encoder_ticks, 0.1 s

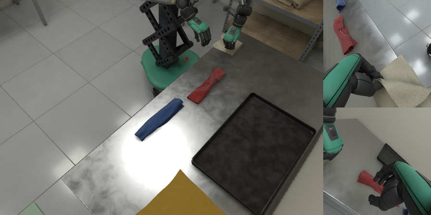R joints 52 88 -61 126 46 -44 50, 474 -303 165, 17 1 -98, 98 11 17, 33, tips 15 23 124, 21 71 125, 4 71 125, -13 72 122, -27 74 110. L joints 72 -4 -78 44 81 -67 -46, 529 -96 36, -1 25 -97, -3 97 25, 0, tips 14 -38 124, 21 -51 126, 4 -51 125, -13 -52 121, -28 -54 109. Torso joints 291. Base. Camera 1024 -1214 1042, -39 42 -82, 73 68 0
2642,3046,1359,3485,2575,1545,2617,33,15,23,124,21,71,125,4,71,125,-13,72,122,-27,74,110,2866,2006,1157,2546,2974,1291,1526,0,14,-38,124,21,-51,126,4,-51,125,-13,-52,121,-28,-54,109,291,0,0,2048

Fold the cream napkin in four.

2642,3046,1359,3485,2574,1545,2617,34,15,23,124,21,71,125,4,71,125,-13,72,122,-27,74,109,2850,2025,1174,2568,2986,1319,1511,6,15,-37,124,21,-59,125,5,-58,125,-13,-57,121,-28,-58,109,291,0,0,2048
